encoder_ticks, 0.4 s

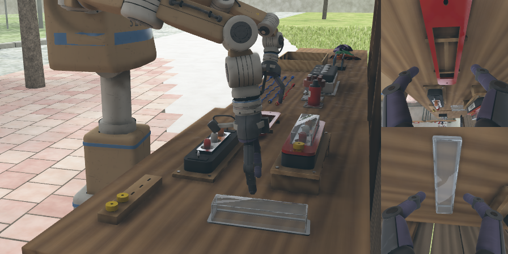R joints 86 41 -111 50 -61 10 17, 498 -469 102, 14 -1 -99, 6 100 0, 70, tips 0 -43 146, 0 43 146. L joints 85 28 -131 37 -50 53 -74, 481 350 98, -6 -40 -91, 99 -15 0, 98, tips 0 58 146, 0 -57 147. Torso joints 641. Base. Camera 546 -1359 476, -20 94 -28, 98 21 0
3027,2514,786,2620,1349,2161,2246,70,0,-43,146,0,43,146,3019,2363,560,2465,1482,2654,1206,98,0,58,146,0,-57,147,641,0,0,2048

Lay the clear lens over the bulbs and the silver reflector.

2949,2414,746,2429,1413,2242,2207,70,0,-43,146,0,43,146,3019,2362,560,2465,1482,2654,1206,98,0,57,147,0,-57,147,641,0,0,2048
